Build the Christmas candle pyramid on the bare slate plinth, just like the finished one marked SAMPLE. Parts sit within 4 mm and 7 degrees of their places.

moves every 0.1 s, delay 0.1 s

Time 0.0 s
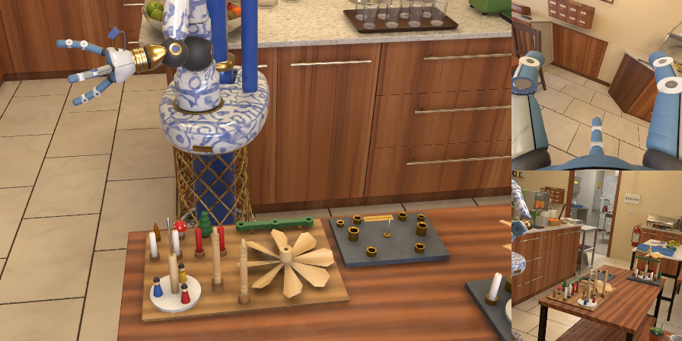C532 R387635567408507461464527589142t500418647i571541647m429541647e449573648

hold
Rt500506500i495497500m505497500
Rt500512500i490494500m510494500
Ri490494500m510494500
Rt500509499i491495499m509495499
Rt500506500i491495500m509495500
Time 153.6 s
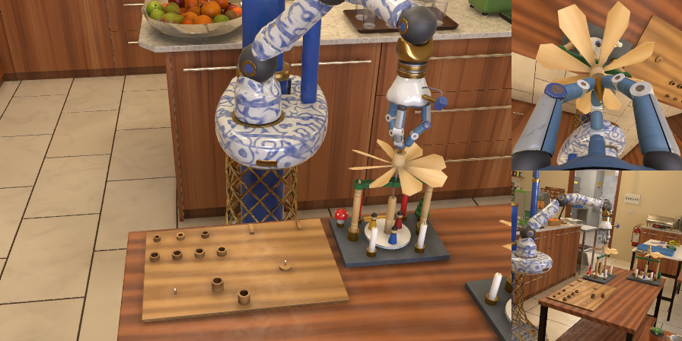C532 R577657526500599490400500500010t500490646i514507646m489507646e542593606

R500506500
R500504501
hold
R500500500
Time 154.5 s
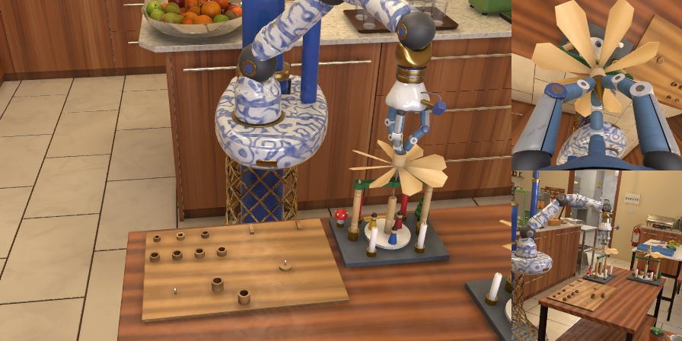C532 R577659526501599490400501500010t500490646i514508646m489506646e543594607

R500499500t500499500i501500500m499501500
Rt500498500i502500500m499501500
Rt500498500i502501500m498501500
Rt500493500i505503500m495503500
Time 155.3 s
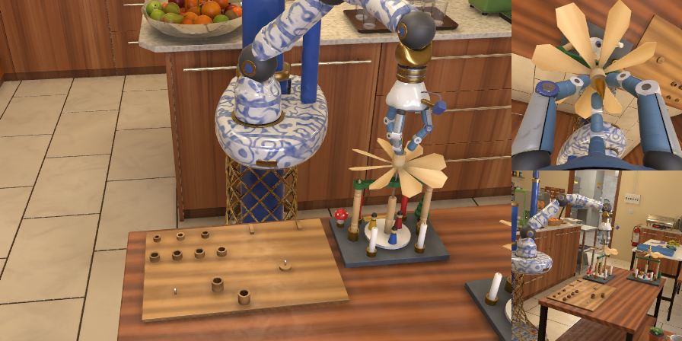C532 R577659526501599490400501500026t500480646i521511646m483510646e543594607

R500493500t500492500i505503500m492504500
R499486500t500487500i510506500m488507500
R499477500t500483500i514508500m485508500
R499469501t500482500i515509500m484509500
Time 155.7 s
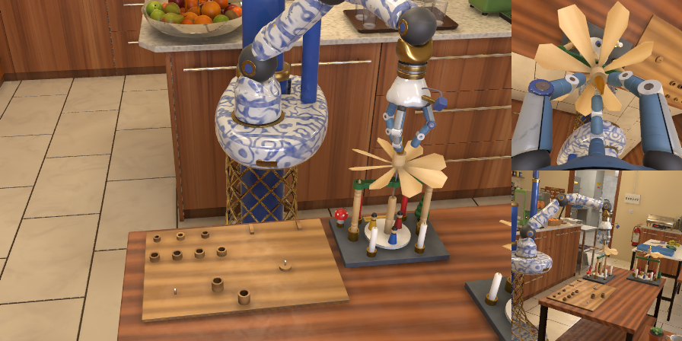C532 R577656526501599490400501500039t500472646i524514646m476514646e542593607

R495468507498498497500t500488500
R489470515494497494500i507504500
R480477527490496492500
R475487536488495490500
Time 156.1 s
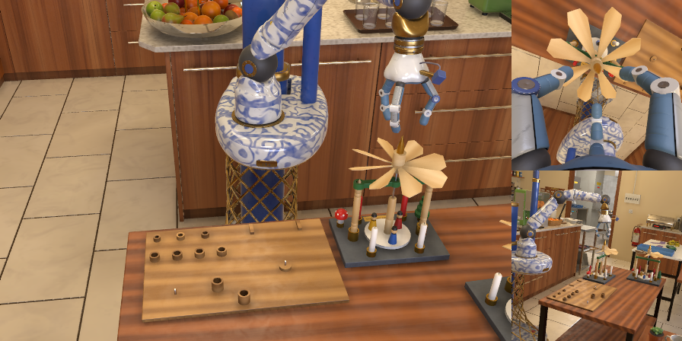C532 R575643529505599485400505498072t500455647i538522646m462522647e536587612

R472497539489495491500
R473504537492496493500
R481507527496497496500
R489506517498498499500
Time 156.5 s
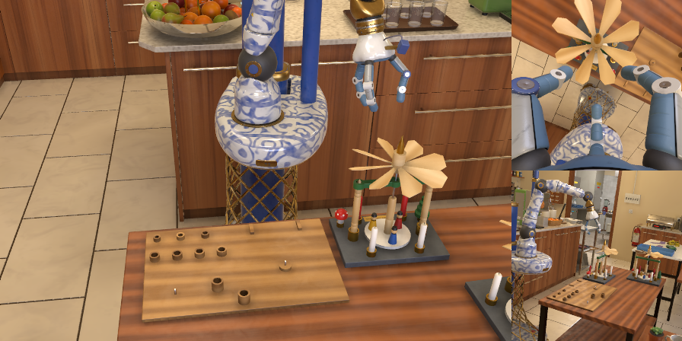C532 R564640544520593470402518489074t500455647i539523646m461523646e507573631

R496503508
hold
hold
hold
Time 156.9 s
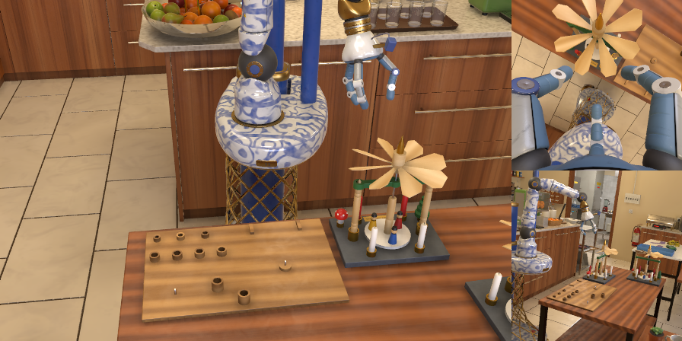C532 R561641549522593469403519487074t500455647i539523646m461523646e499572633

hold
hold
hold
hold
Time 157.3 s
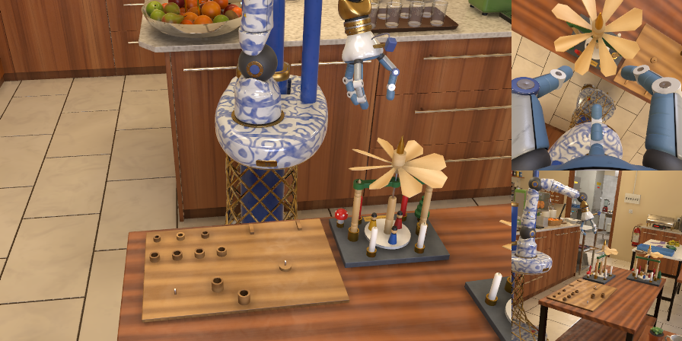C532 R561641549522593469403518487074t500455647i539523646m461523646e499572633

hold
hold
hold
hold
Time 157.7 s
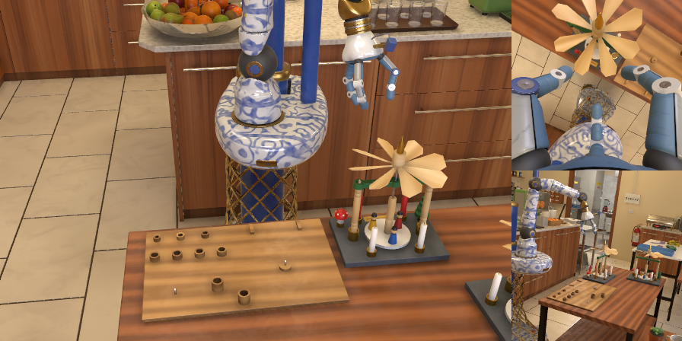C532 R561641549522593469403518487074t500455647i539523646m461523646e499572633

done
